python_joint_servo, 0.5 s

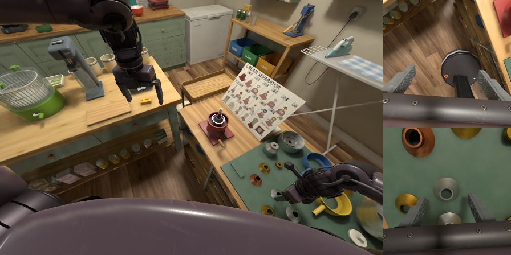R joints 93 97 -126 124 -61 -18 77, 268 -387 61, 1 1 -100, 57 -82 0, 72. L joints 145 38 -131 106 -77 38 147, 461 221 374, 0 0 -100, 0 -100 0, 110. Torso joints 780. Base. Camera 126 7 692, 58 7 -81, 12 -99 0
right.servo_j([1.619, 1.697, -2.204, 2.159, -1.059, -0.316, 1.343])
right.gripper.move(0.072)
left.servo_j([2.525, 0.670, -2.292, 1.858, -1.337, 0.661, 2.568])
left.gripper.move(0.110)
torso.move(0.780)
base.move(0.000, 0.000, 0.000)

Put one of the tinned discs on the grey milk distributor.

right.servo_j([1.599, 1.667, -2.225, 2.140, -1.015, -0.323, 1.344])
